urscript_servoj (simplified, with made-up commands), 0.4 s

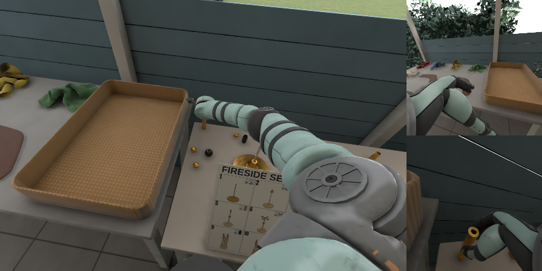R joints 51 48 -60 42 46 -57 137, 617 -521 87, 42 4 -91, 11 -99 0, 28, tips 13 19 104, 18 60 105, 4 60 105. L joints 21 84 -2 97 139 -74 34, 460 359 411, -12 -63 -77, -98 18 0, 81, tips 13 10 103, 18 -89 104, 3 -90 105. Torso joints 289. Base. Head -39 44. Camera 96 -52 701, 51 -46 -73, -63 -78 5
right: servoj([0.8961, 0.8366, -1.0517, 0.7362, 0.8074, -0.9990, 2.3932])
right: rq_move(168)
right: set_thumb([0.013, 0.019, 0.104])
right: set_index([0.018, 0.060, 0.105])
right: set_middle([0.004, 0.060, 0.105])
left: servoj([0.3711, 1.4610, -0.0320, 1.6887, 2.4346, -1.2955, 0.5872])
left: rq_move(0)
left: set_thumb([0.013, 0.010, 0.103])
left: set_index([0.018, -0.089, 0.104])
left: set_middle([0.003, -0.090, 0.105])
set_torso([0.289])
set_base([0.000, 0.000, 0.0000])
set_head([-0.6791, 0.7600])

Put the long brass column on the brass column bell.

right: rq_move(213)
right: set_thumb([0.013, 0.026, 0.104])
right: set_index([0.018, 0.051, 0.105])
right: set_middle([0.004, 0.051, 0.105])
set_base([0.000, 0.000, 0.0002])
